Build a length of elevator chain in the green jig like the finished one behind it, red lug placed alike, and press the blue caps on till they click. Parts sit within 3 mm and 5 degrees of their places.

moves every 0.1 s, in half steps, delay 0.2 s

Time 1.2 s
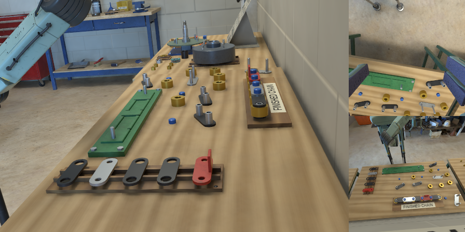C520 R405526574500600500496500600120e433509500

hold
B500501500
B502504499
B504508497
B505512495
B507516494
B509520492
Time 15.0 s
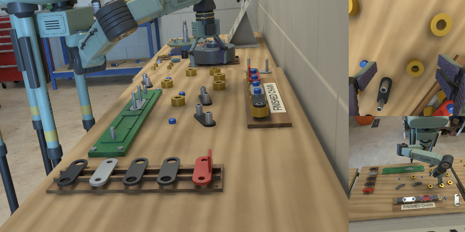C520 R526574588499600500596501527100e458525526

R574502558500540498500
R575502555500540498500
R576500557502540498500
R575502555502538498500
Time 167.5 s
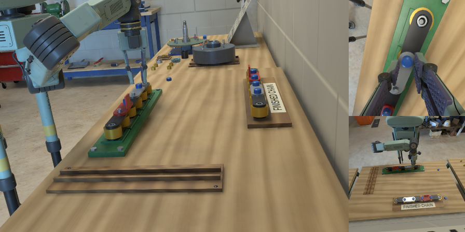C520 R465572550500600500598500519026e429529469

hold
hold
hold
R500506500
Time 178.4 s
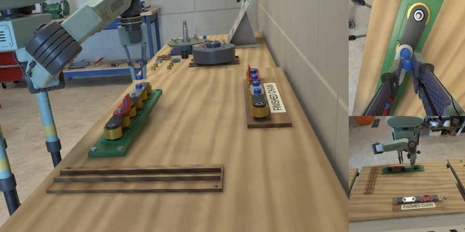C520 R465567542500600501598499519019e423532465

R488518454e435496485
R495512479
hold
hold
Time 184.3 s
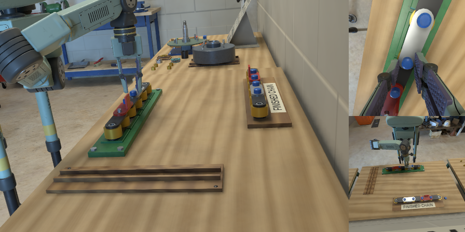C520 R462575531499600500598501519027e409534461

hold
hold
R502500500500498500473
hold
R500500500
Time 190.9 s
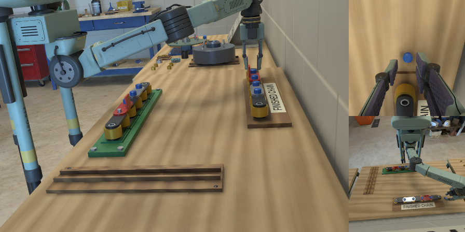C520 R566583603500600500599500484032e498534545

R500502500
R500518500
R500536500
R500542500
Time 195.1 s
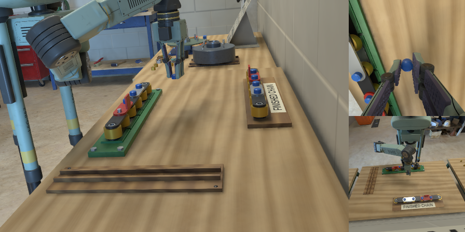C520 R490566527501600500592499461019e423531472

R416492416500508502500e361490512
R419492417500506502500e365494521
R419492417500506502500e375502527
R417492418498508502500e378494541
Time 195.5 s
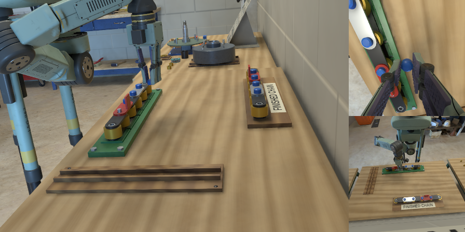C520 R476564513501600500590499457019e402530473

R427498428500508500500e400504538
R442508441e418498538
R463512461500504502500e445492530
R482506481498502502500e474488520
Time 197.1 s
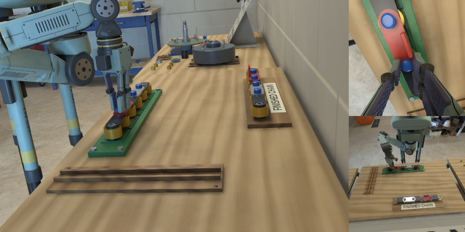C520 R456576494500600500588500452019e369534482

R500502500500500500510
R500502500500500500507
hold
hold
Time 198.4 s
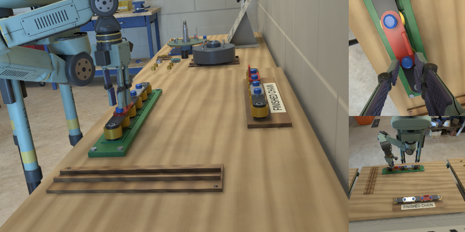C520 R456572494500600500588500452027e369533483

hold
hold
hold
hold
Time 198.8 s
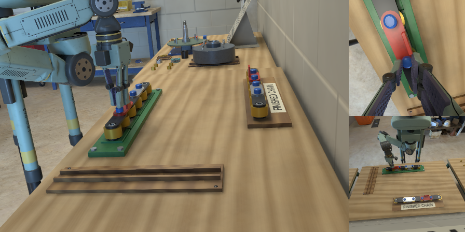C520 R456572494500600500588500452011e369533483

R500502500
R500512500
R500522498
R500526498
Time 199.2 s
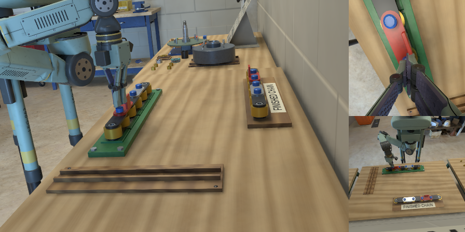C520 R456573494500600500588500452000e369533483

R500530498
hold
hold
R502502498500500500500
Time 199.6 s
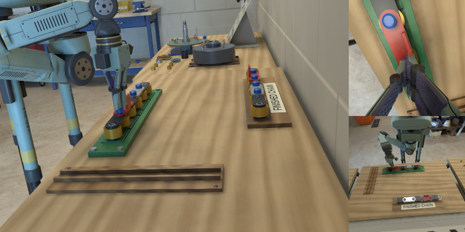C520 R456574494501600500588499452000e369534482

hold
hold
hold
hold
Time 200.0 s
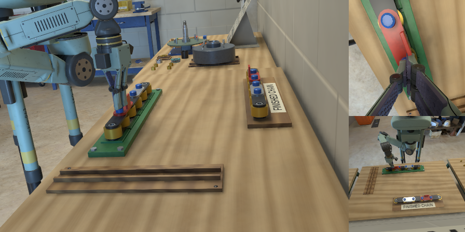C520 R457574493501600500587499452000e369534483

R498498500500500502500
R498494502
R498494502500500502500
hold
hold
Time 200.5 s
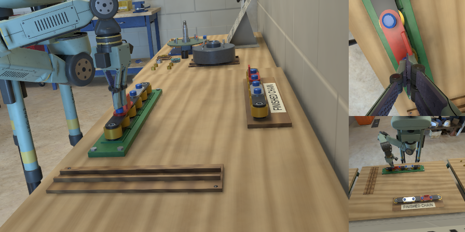C520 R456574494500600500587500452000e369534483

hold
R500500500500500500527
hold
hold
hold
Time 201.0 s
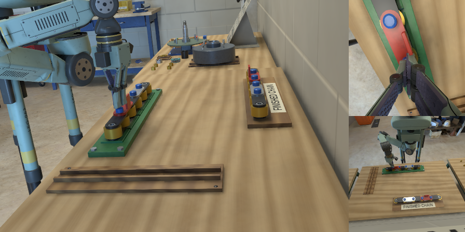C520 R456573494500600500587500452000e369533483

hold
hold
hold
hold
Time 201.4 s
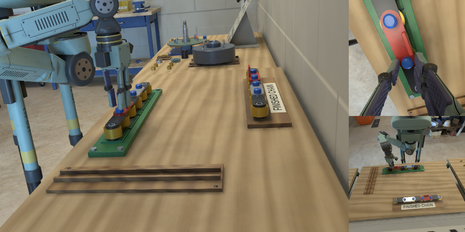C520 R456573494500600500587500452027e369533483

R500506500
R500518500
R500520500
hold
hold
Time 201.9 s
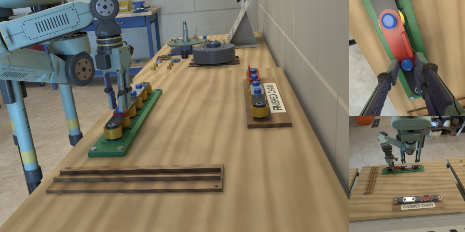C520 R456576494500600500587500452027e369535482

hold
R500502500500500500473
hold
hold
hold
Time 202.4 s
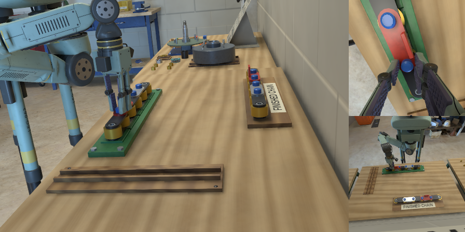C520 R456576494500600500587500452025e369535482

hold
hold
hold
hold
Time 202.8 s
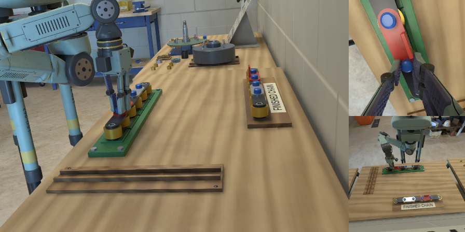C520 R456576494500600500587500452020e369535482

R500498500
R500496500
R500494500
hold
hold
R500494500500500500513
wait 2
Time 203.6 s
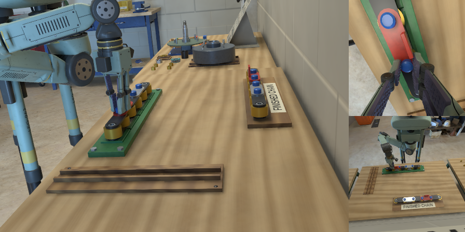C520 R456576494500600500588500452019e369535482

hold
hold
hold
R498486500
R500458500
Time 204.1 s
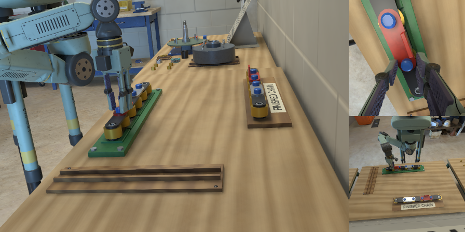C520 R456576494500600500588500452033e369535482

R500428500
R500404500
R500404500
R500416502
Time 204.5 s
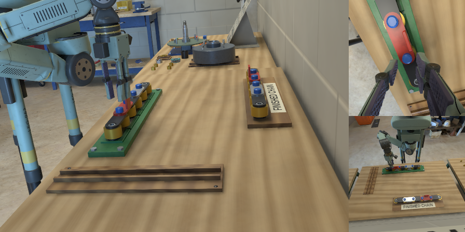C520 R456565494500600500588500452033e370531483

R500442502e518482498
R500474500e511494495
hold
hold
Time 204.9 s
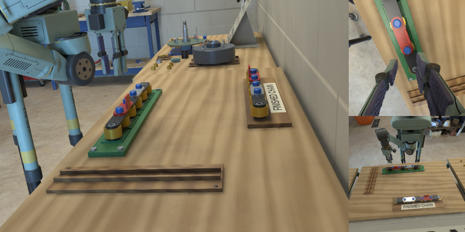C520 R456550494500600500588500452033e374524484

R500500500
hold
hold
hold
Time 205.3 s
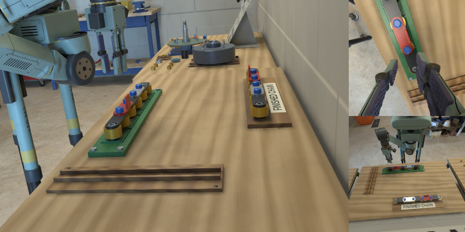C520 R456550494500600500588500452033e374524484

hold
hold
hold
hold
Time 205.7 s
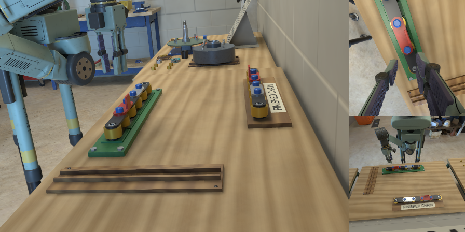C520 R456550494500600500588500452033e374524484

done
